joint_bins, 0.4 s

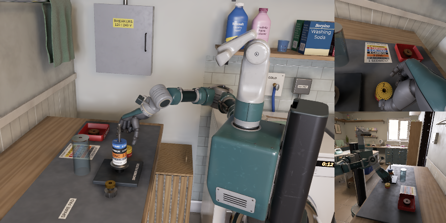R joints 89 59 -80 124 64 -71 80, 517 -104 77, 3 32 -95, 99 -10 -1, 41, tips 15 8 125, 15 85 125, 7 44 74, -10 40 66, -21 39 60. Torso joints 592. Base. Camera -74 754 580, 41 -84 -34, -89 -45 5

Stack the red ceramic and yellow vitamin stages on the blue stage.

114 129 123 130 111 137 133 109 128 128 128 128 128 128 128 128 128 128 128 128 128 128 128 128 128 128 128
